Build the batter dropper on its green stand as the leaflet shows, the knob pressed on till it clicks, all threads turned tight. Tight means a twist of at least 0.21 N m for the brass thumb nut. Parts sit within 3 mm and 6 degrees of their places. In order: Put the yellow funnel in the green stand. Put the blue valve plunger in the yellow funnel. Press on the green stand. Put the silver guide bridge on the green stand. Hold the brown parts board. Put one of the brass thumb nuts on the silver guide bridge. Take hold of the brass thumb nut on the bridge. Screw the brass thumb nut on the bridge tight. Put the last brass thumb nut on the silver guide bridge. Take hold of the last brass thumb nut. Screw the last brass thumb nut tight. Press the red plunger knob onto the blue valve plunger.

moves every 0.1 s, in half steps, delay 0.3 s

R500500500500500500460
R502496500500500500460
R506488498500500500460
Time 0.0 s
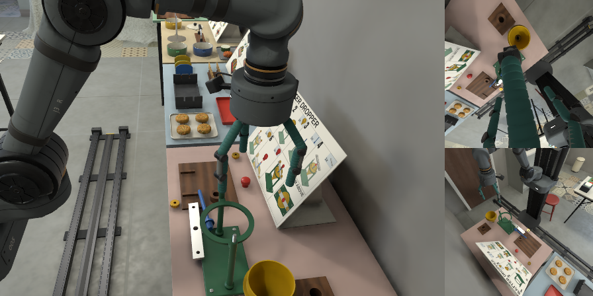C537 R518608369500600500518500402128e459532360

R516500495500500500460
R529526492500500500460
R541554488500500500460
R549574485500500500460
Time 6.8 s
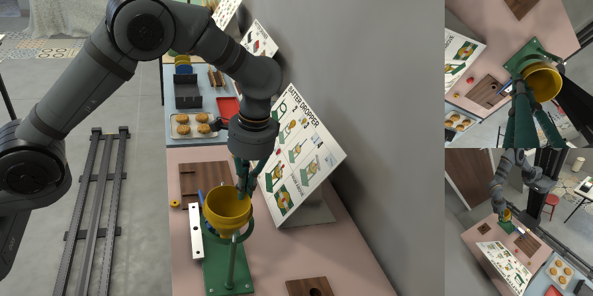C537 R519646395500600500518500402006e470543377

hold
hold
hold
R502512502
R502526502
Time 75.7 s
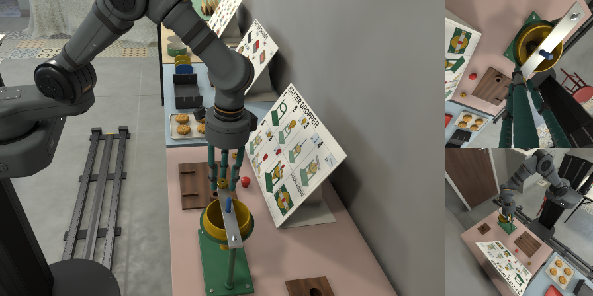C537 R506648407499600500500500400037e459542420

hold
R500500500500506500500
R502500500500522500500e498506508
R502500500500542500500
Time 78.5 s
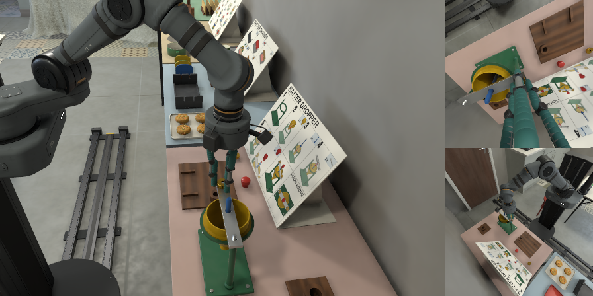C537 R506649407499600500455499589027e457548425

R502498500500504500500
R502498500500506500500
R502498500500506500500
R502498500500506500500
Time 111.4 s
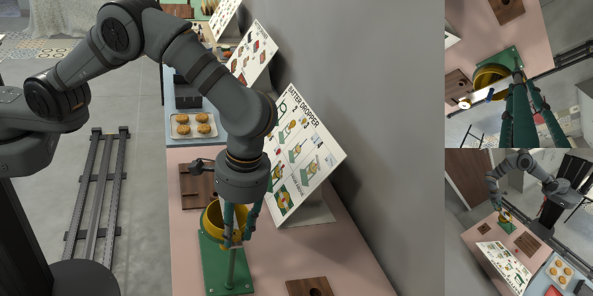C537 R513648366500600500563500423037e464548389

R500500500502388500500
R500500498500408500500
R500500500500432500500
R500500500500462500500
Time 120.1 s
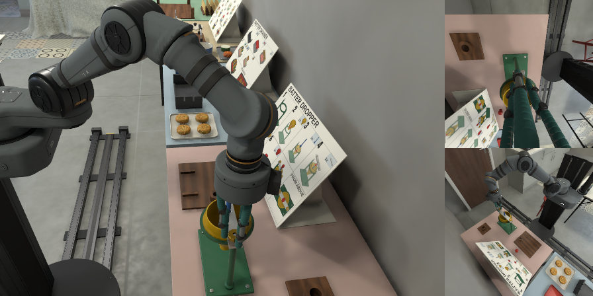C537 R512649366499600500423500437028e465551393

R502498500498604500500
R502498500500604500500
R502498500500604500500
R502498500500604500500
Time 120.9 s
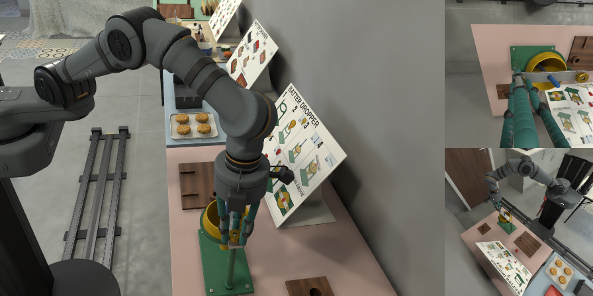C537 R512649366500600500428500569028e465555396

R502498500500534500500
R502498500500524500500
R502498500498516500500
R502498500498514500500
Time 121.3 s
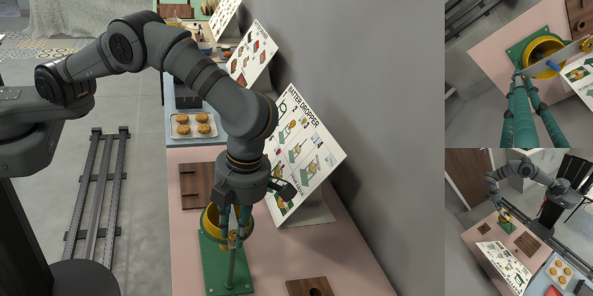C537 R512649366499600500465499594028e465557396

R502498500500512500500
R502498500500512500500
R502498500500514500500
R502498500500514500500
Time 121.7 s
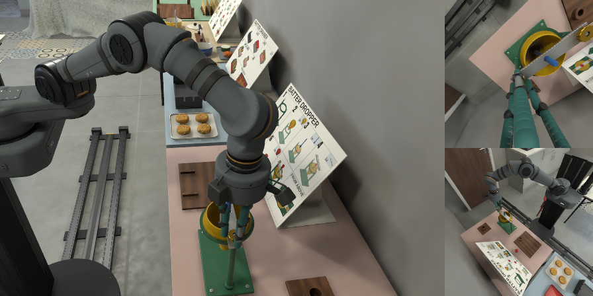C537 R512649366499600500478500597028e465557397

R502498500500514500500
R502498500500512500500
R502498500500512500500
R502498500500514500500
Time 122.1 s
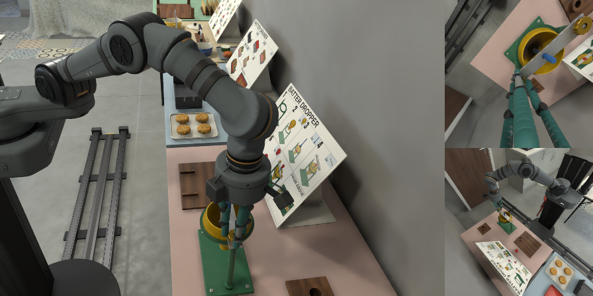C537 R512649366499600500488500599028e465558397

R502498500500514500500
R502498500500512500500
R502498500500512500500
R502498500500514500500
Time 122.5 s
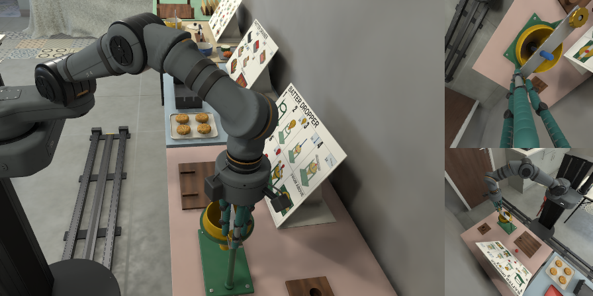C537 R512649366499600500498500600028e465558397

R502498500500514500500
R502498500500514500500
R502498500500514500500
R502498500500514500500
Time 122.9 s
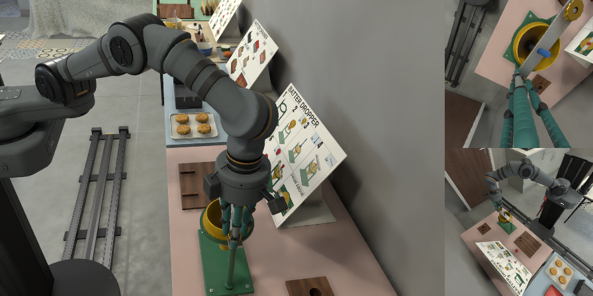C537 R512649366499600500509500600028e465558397

R502498500500514500500
R504498500498514500500
R504498500498512500500
R504498500500510500500
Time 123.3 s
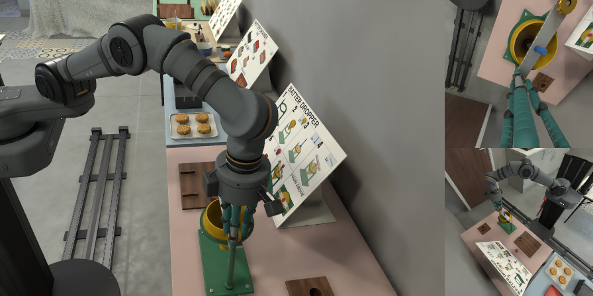C537 R512649366499600500520500598028e465559397

R504498500500506500500
R504498500500506500500
hold
R504498500500504500500
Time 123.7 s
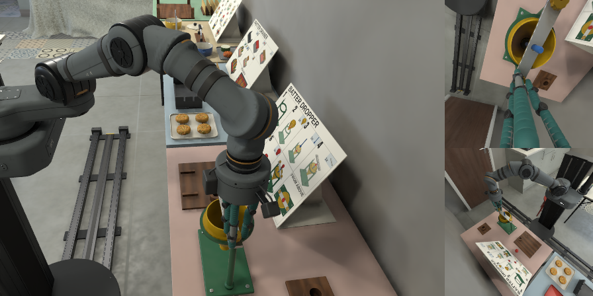C537 R512649366499600500527500596028e465559397

R504498500500506498500
R502498500500506498500
R504498500500504500500
R504498500500506500500
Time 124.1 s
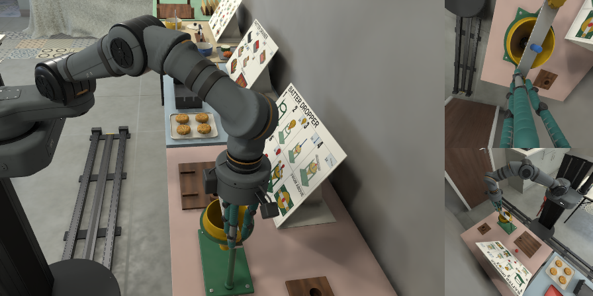C537 R512649366499600500531500595028e465559397

hold
R502498500498506498500
R500500500500500500500
hold
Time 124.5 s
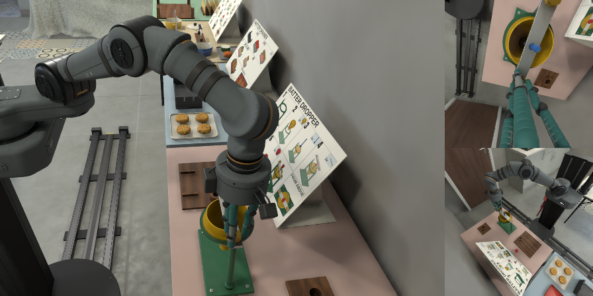C537 R512649366499600500534500594028e465559397

hold
hold
hold
R500500500500498500516
hold
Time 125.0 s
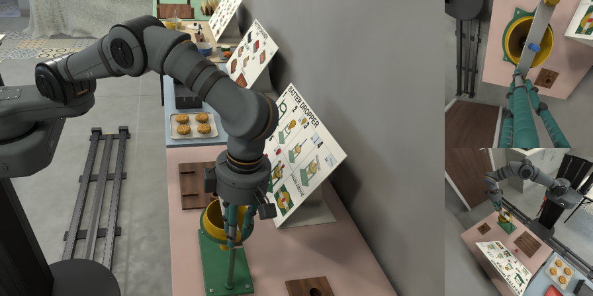C537 R512649366499600500534500594028e465559397

hold
hold
hold
hold
hold
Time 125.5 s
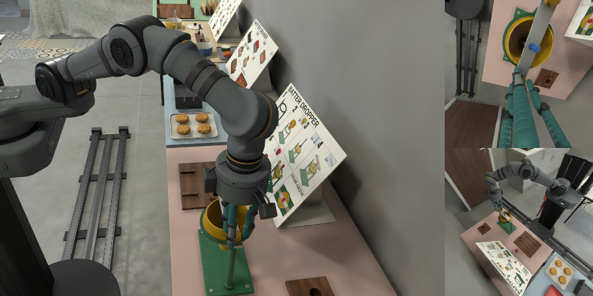C537 R512649366499600500533500594039e465559397

hold
R500486500500500500504
R500470502
R502448506500496500500
R503434516500488500500
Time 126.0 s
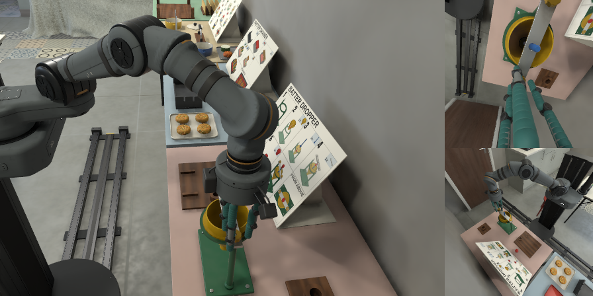C537 R512648366499600500533500594045e465559397

R506434540500470500500
R510446569500452502500
R514470597500440502500
R517492615500434502500
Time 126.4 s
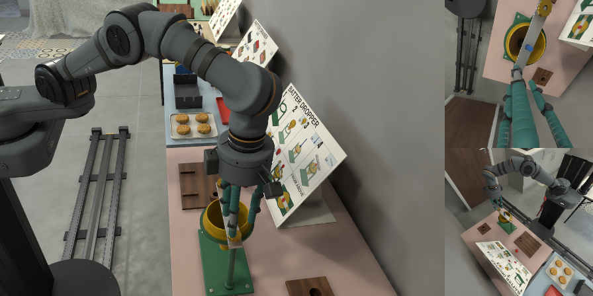C537 R513637369499600500527500596048e463554399

R517510621500438500500
R517520619502446500500
R517526619502450500500
R519532619500448500500
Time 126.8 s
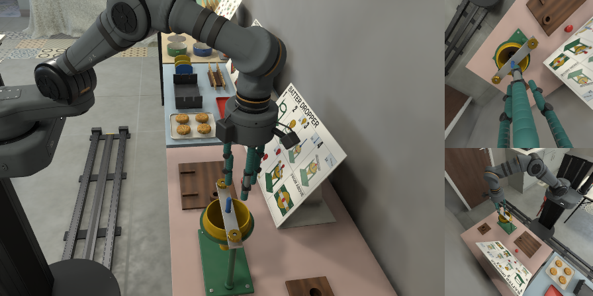C537 R516631390499600499482500598048e462548411

R517534617500446500500
R517534617500446500500
R517538615502444500500
R518546611502444500500
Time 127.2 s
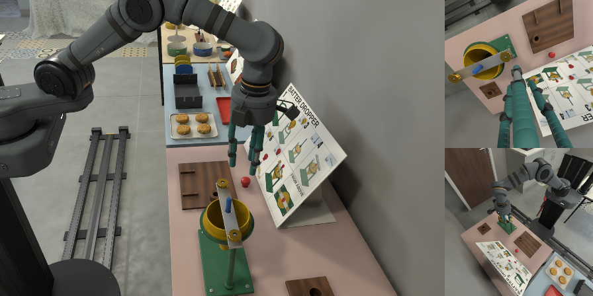C537 R520638416499600499446500584048e464549425

R518558605502440498500
R516568599502436498500
R515582587502434498500
R512594571502438498500
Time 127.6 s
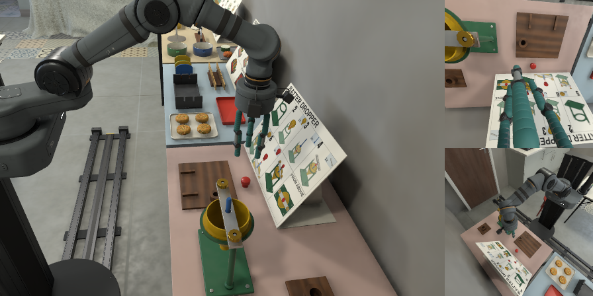C537 R524649443498600499413499549048e469556442

R509596549502452498500
R508592531502468498500
R505580514502484498500
R504564504
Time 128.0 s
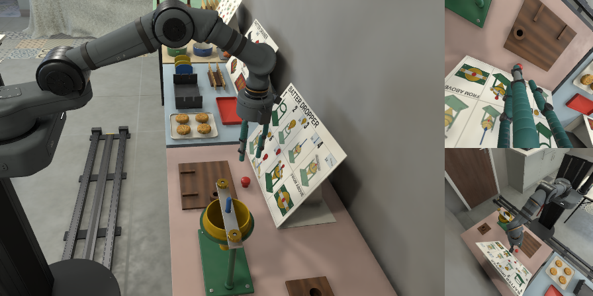C537 R526668459498600499400499507048e474568451

R502544498
R502528498500500498500
hold
R500504500
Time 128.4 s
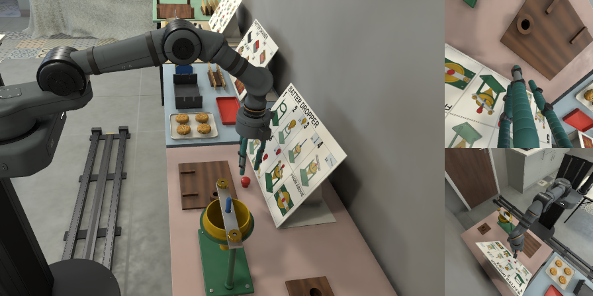C537 R527681461498600499400498499048e477577452

hold
hold
hold
hold
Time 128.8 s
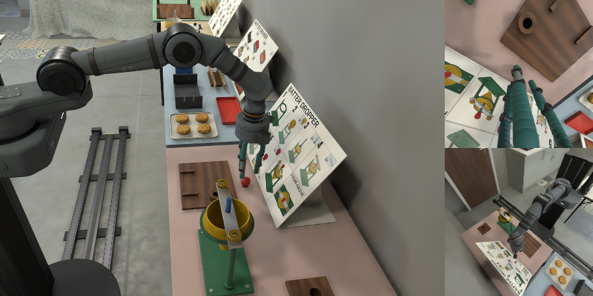C537 R527684461499600499400499499048e477579452

hold
R502510500500500500494
R502522498
R502538498500502500500
R504544498
R502542500
R502534500
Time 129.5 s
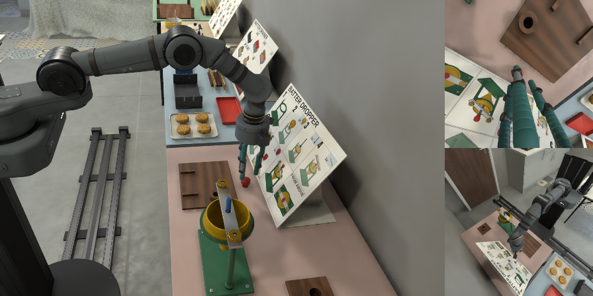C537 R527686461499600499400499499044e478581452

R500524500
R500516500
R500508500
hold
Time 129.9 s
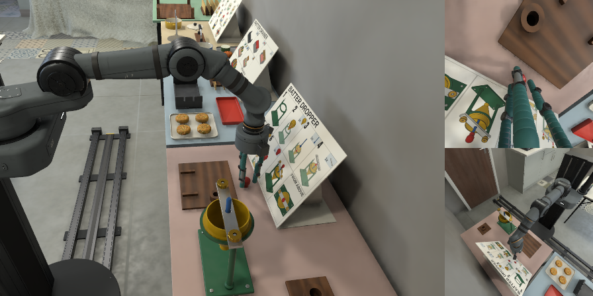C537 R527695461499600499400499500042e479588452

hold
hold
R500500500500500500460
R500500500500500500460
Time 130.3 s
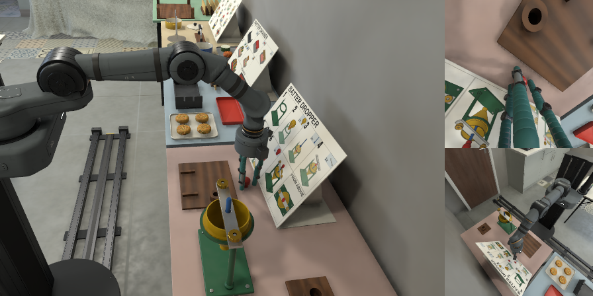C537 R527697461499600499400499500042e479590452

R500500500500500500460
R500500500500500500462
hold
hold
hold
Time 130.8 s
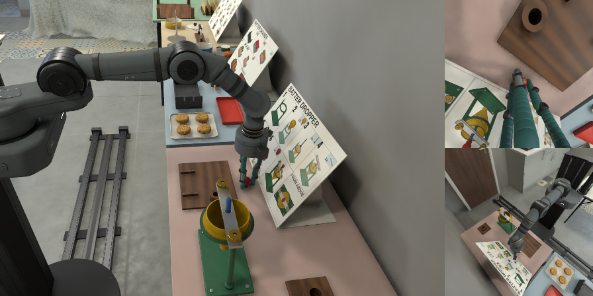C537 R527697461499600499400499500030e479590452

hold
hold
hold
R500488500
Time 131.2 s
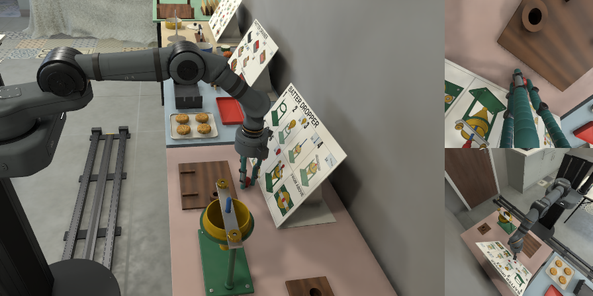C537 R527697461499600499400499500030e479590452

R500472500
R498448498
R496430492
R495410482
R490400469
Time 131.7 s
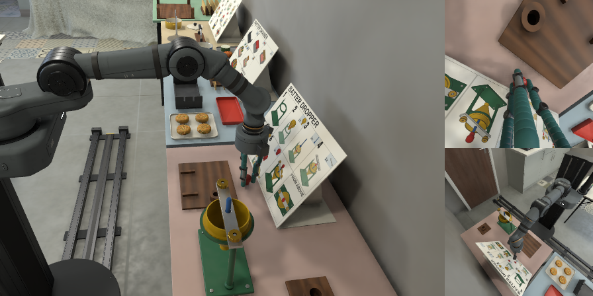C537 R527693461500600499400500500030e479587452

R487398455
R483402443
R482408427
R479418419
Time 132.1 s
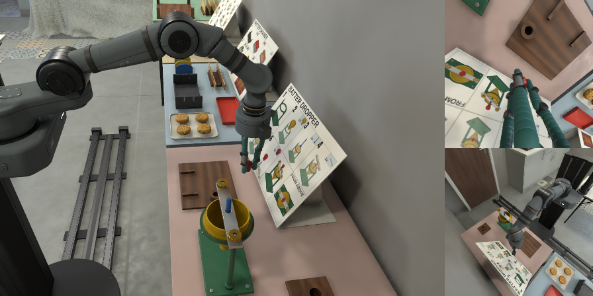C537 R526673456500600499400500500030e476572450

R477426409500500502500
R475432404
R476440400
R476444398
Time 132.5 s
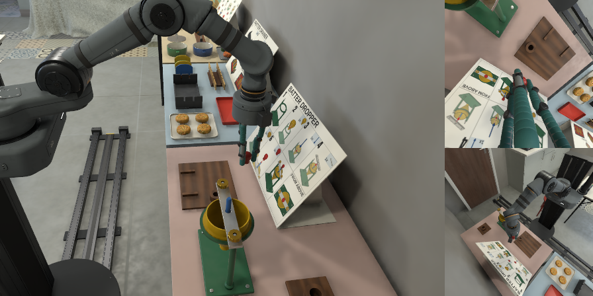C537 R522652438501600499400501500030e468552438

R476448396e477474447
R476448394
R476452400
R476458402
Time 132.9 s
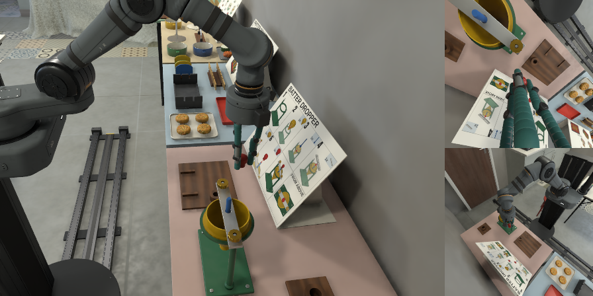C537 R517640416500600500400500500030e462544426

R479468413
R484476427
R487492445
R490506459
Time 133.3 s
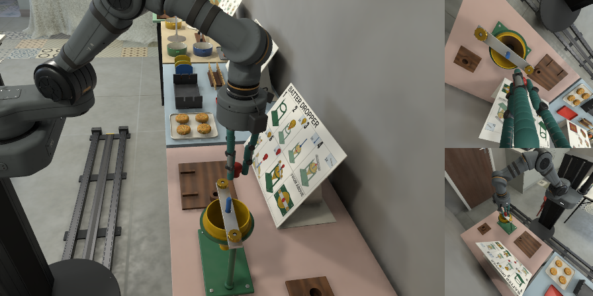C537 R511630396500600500400500500030e457540415

R495516478
R498518494
R500512500
hold
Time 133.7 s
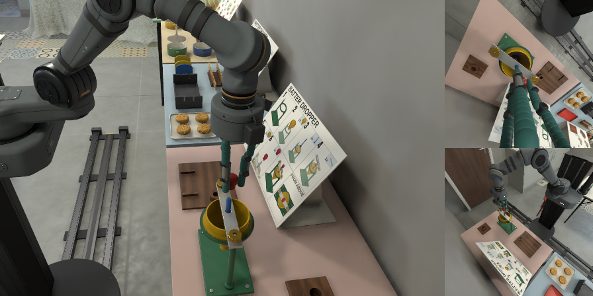C537 R509631387499600500400499500030e457540409

R500500500
hold
hold
hold
hold
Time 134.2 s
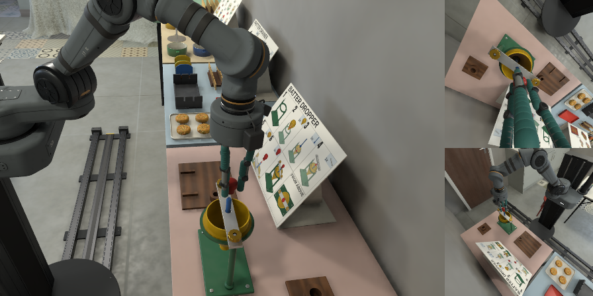C537 R509632387499600499400499500030e457541410

R500510498
R500518498
R500524498
R500522500
R498518500
R500514500
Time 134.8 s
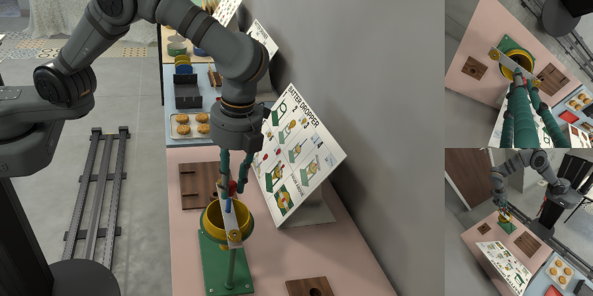C537 R509635386499600499400499500030e458542409

R500510500
R500510500
R500510500
R500510500
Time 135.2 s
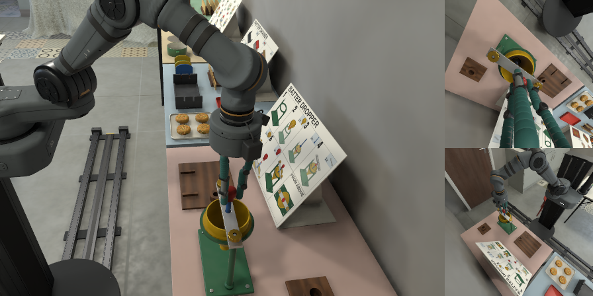C537 R509639386499600499400499500030e459543409

R500512500
R500512500
R500516500
R500520500
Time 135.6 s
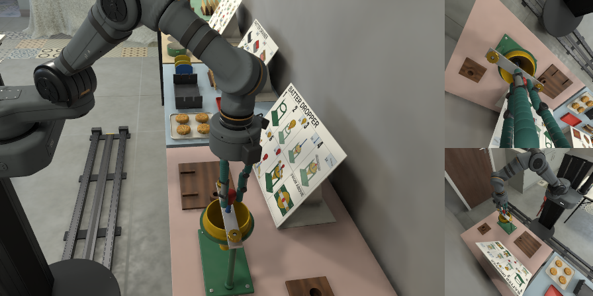C537 R509640386499600499400499500030e459543409

hold
hold
R500514498
R500508498
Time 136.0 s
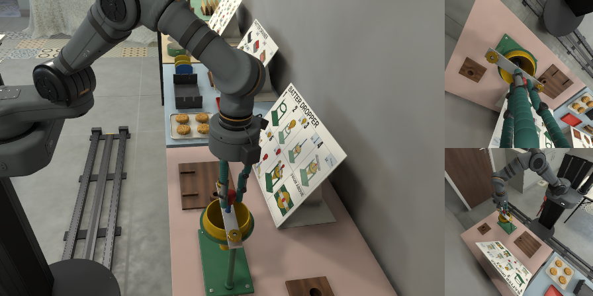C537 R509641387500600499400500500030e460544409

R500504498
R500500500
hold
hold
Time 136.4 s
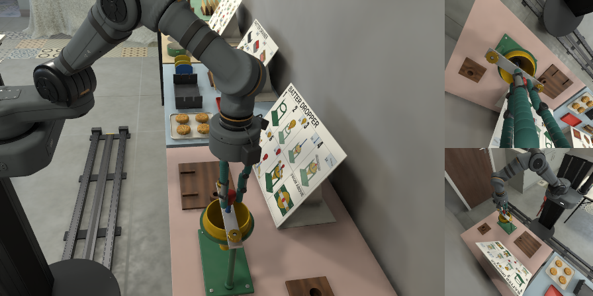C537 R509641386500600499400500500030e459544409

R500500500500500500519
hold
hold
hold
hold
